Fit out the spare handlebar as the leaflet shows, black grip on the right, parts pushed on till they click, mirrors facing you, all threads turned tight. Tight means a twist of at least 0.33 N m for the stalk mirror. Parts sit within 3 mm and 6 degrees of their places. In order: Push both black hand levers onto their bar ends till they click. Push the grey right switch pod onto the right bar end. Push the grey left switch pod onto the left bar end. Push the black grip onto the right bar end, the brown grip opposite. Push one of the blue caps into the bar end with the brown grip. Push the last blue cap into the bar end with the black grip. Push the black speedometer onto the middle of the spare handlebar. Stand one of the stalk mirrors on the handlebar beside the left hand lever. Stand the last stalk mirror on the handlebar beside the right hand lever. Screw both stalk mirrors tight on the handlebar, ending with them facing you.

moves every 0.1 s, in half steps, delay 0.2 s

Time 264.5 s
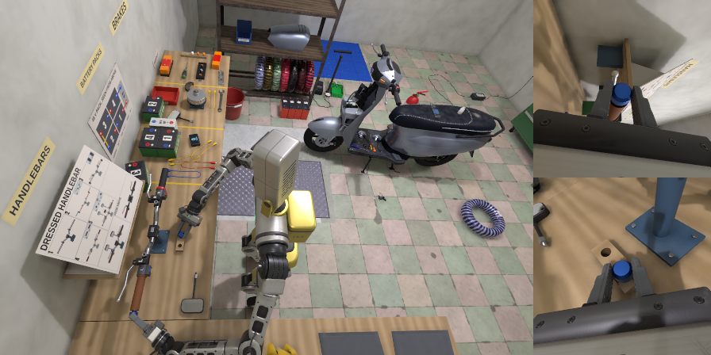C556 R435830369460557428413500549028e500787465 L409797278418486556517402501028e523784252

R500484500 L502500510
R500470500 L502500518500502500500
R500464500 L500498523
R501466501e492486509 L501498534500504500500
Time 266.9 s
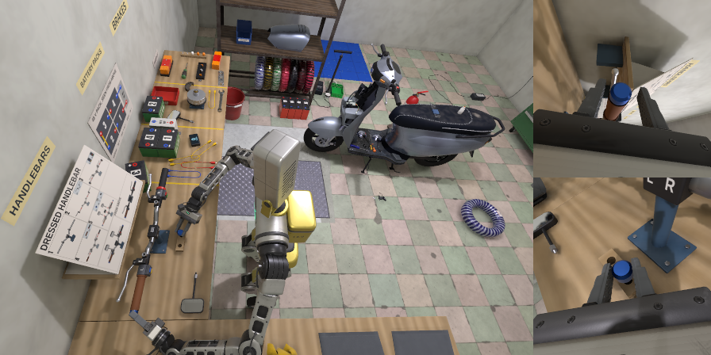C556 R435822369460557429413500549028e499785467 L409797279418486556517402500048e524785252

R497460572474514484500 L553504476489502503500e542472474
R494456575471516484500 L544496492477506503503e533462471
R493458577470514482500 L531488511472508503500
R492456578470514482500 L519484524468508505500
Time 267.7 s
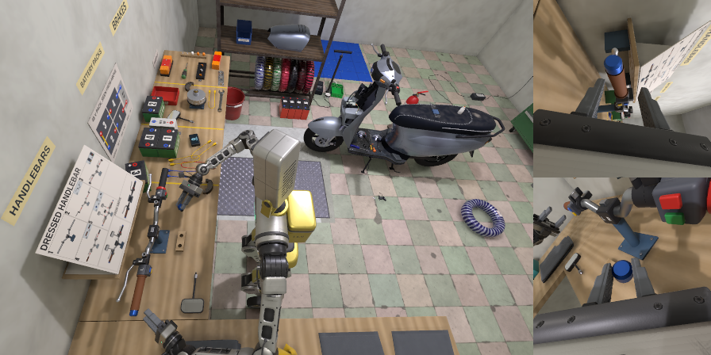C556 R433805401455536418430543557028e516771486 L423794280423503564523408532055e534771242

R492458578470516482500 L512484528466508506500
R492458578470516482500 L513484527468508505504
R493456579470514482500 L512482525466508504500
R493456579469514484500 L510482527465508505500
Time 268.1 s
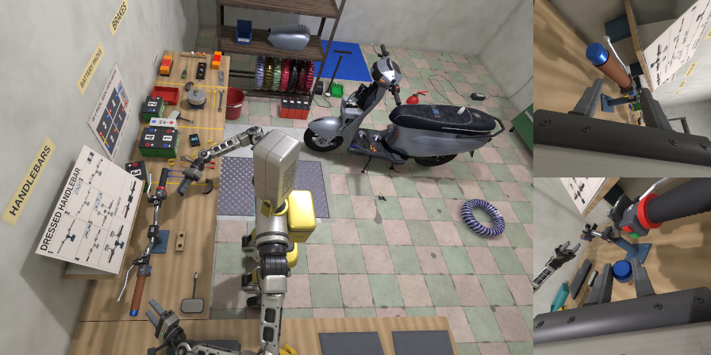C556 R431795419449523417444565552028e525766489 L426791286426517566529421553059e535762238

R492458578470516482500 L510482527465508505500
R490460579470516482500 L512484525465508505504
R487466577469514484500 L512484525466508504500
R482474571470516485500 L512484525466508504500
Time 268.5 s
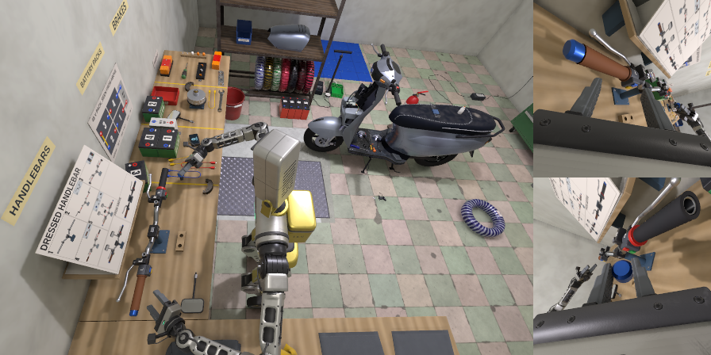C556 R430786437442512419460582541028e530760492 L428787292429532563536439571063e533750236

R472492561470518485500 L512482525465508505500
R462508555469518487500 L512482525466508506503
R450528546469518489500 L510484524465508505500
R443542537469520492500 L510484524465506505500
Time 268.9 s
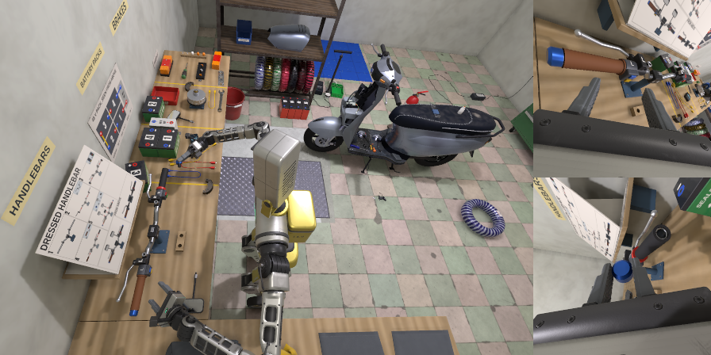C556 R424783451433500426474594524028e530764491 L431783298431545557542461582066e533746235

R438554530470522494500 L509484522465506505500
R438556521473520493500 L510482521465508505504
R453542500480514495500 L509482522465508505500
R474524478487510496500 L509484520468506505500
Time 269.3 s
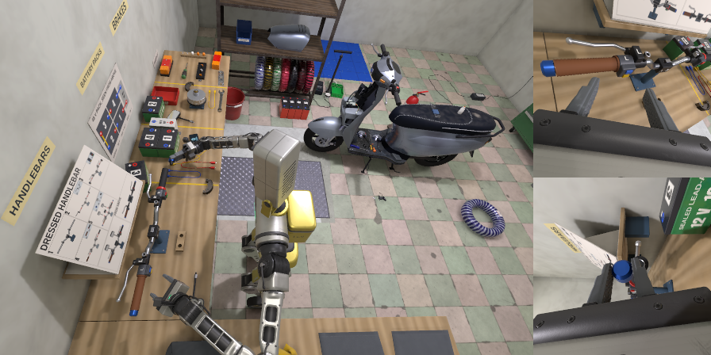C556 R410794458423488437481598505028e521780482 L433779303432557547548485586070e530747236

R488510480 L506488511480504503500
R498504493
hold
hold
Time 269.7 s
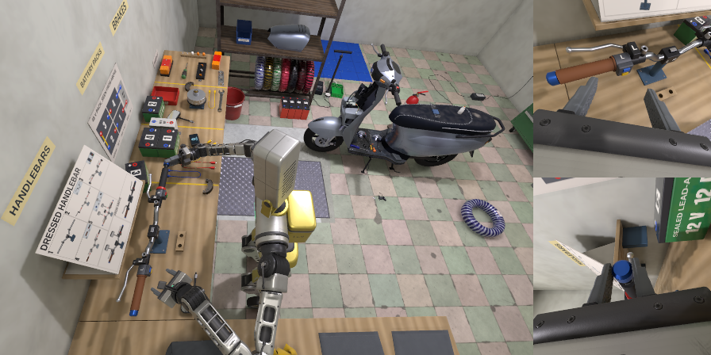C556 R407797455420486442483599500028e519784479 L435777306432562540551500586070e526750237

R500498500
hold
R500500497
R500500494
R500500489
R500500480
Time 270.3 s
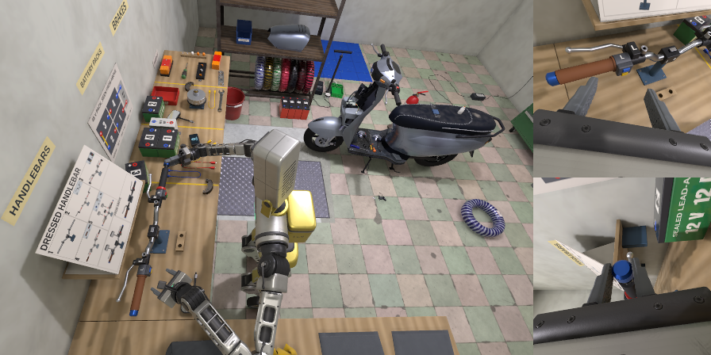C556 R407797454420486442483599500028e520784479 L435777306432562540551500586070e526750237

R500500483
R500498492
hold
hold
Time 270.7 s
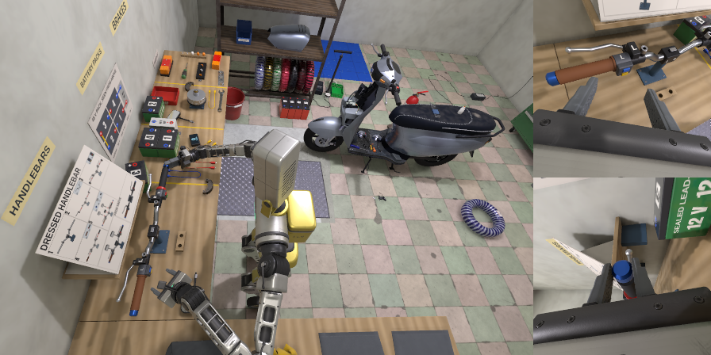C556 R407797451420486442483599500028e520785478 L435777306432562540551500586070e526750237

R501498496499500501500
R501498490
R500498483
R500498480500498500500
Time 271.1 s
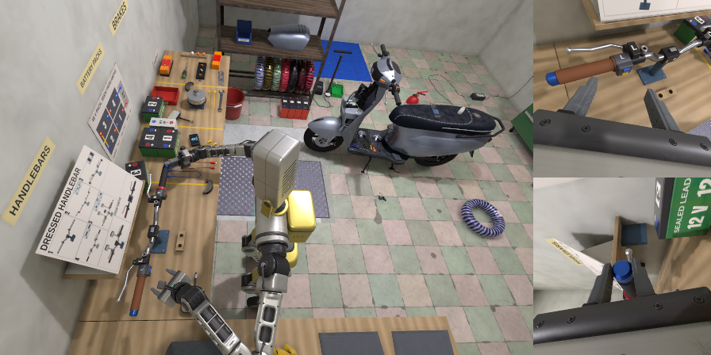C556 R407797450420486442483599500028e520785478 L434777306432562540551500586070e526750237

R501498476
R502498469500496500500
R502498460
R502498458500492503500
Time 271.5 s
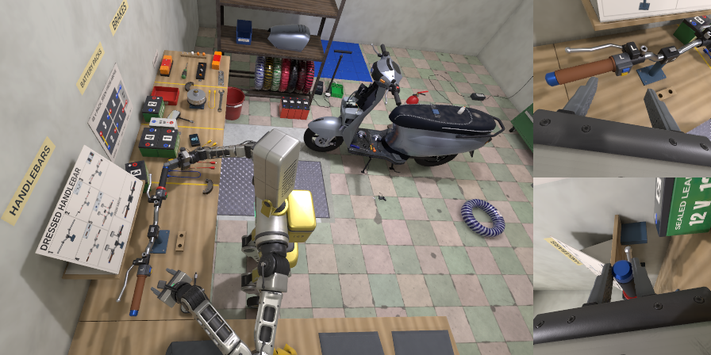C556 R407797449419486443483599500028e521785478 L434777306432562540551500586070e526750237

R502498455 L500502494
hold
hold
R501498476500492500500
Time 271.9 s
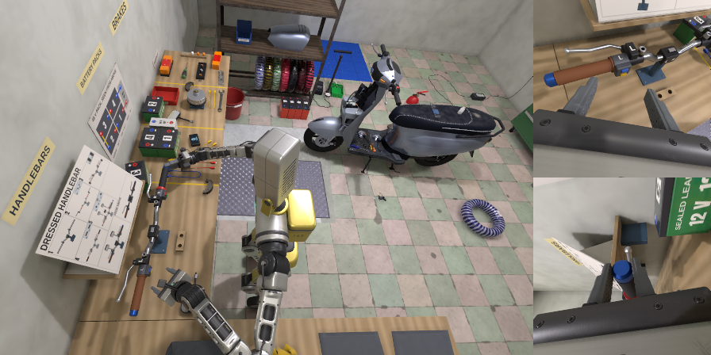C556 R407798449419486443483598500028e521786477 L435777307432562540551500586070e526750237

R500498494500494500500
R500498500500496500500
R499498499500498500520 L500500500
R500498500 L500500503
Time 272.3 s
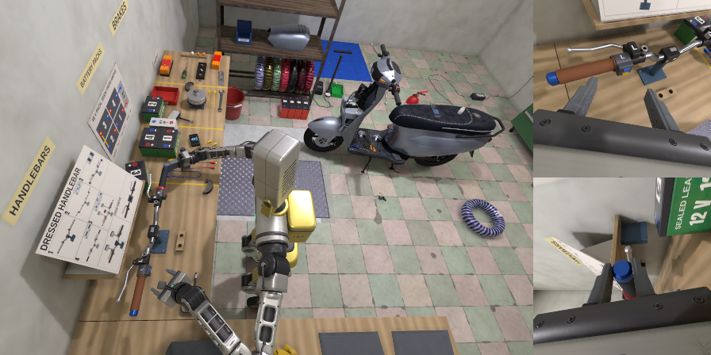C556 R407798448420486442483599500028e520786477 L435777305432562540551500586070e526750236

L500500503
L500500503
R504502504
R524504518
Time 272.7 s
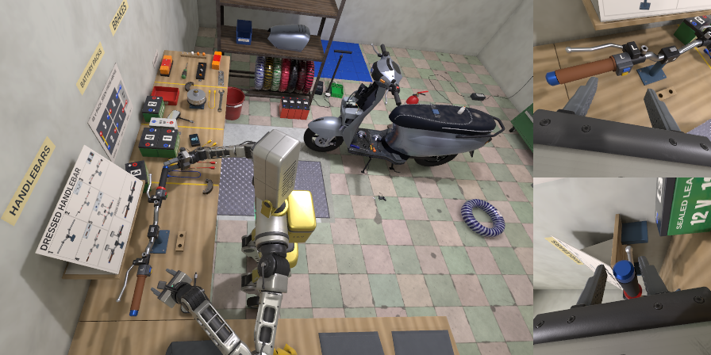C556 R407797449420486442483598500048e520785478 L435777306432562540551500586070e526750237

R545506532501500501500 L500500497
R554498533509496505500
R551486524517492511503
R538476512524492515500
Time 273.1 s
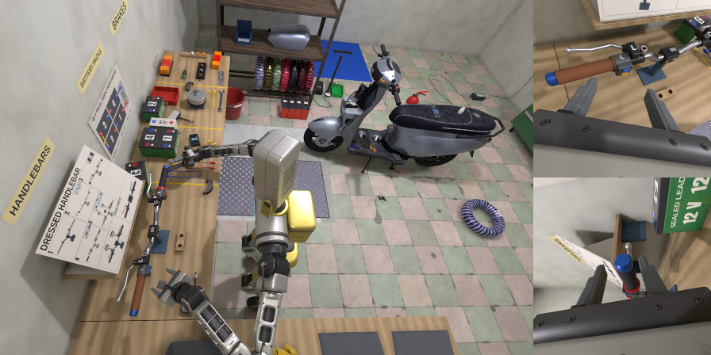C556 R415798454421486440481598502048e527783481 L435777306432562540551500586070e526750237

R528470499529490516500
R524468495529490516500
R524468495530490518504
R523468497530490518500
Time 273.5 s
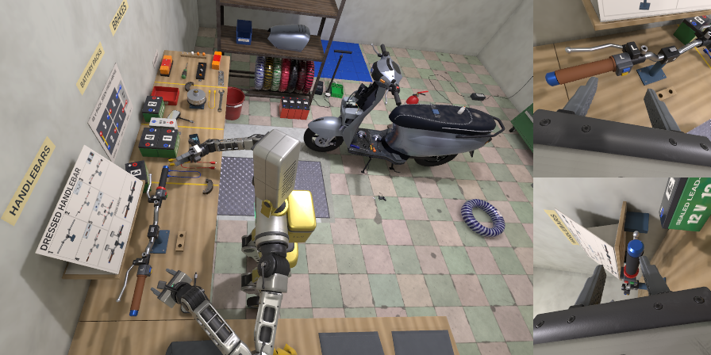C556 R422792455427490433469593520051e532776486 L434777306432562540551500586070e526750237

R523468497530490518500
R523468497529488516500
R524470495529488516504
R525470497530490518500e512454517
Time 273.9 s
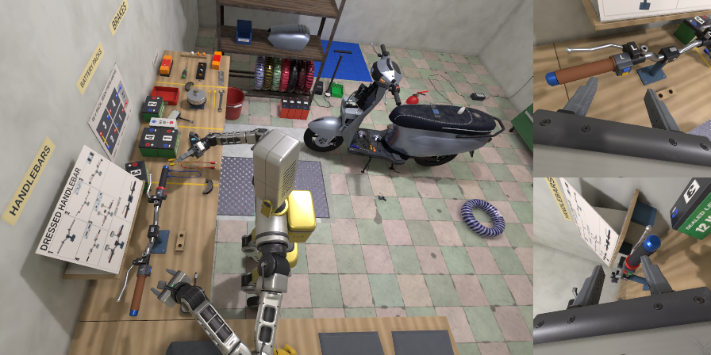C556 R428785455433497426455581537055e534768489 L434777306432562540551500586070e526750237

R524468498530490518500
R523468497529490516500
R523470497529490516503
R523470497529488516500
